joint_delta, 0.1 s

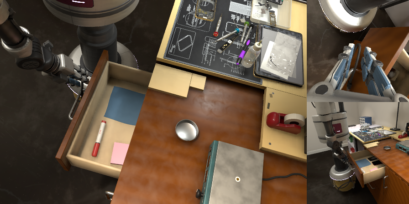R joints 8 91 101 51 19 -85, 258 33 649, -36 31 -88, -34 84 43, 26. Torso joints 159. Camera 743 353 1523, -47 -4 -88, -25 96 9

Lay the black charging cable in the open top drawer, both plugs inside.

R495515489520498485500
